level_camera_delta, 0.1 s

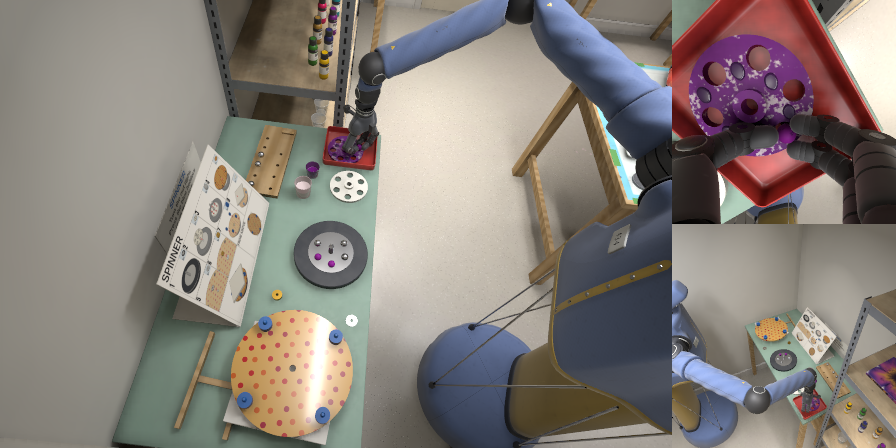R 150 1097 994, 0 100 0, 72 0 69, 10, tips 0 -18 158, 15 15 160, -15 14 159. Base. Camera 1114, 5 85 52, 100 -6 0

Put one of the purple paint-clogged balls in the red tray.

R500499500500500500505t500497500i500503500m500504500 B500500500
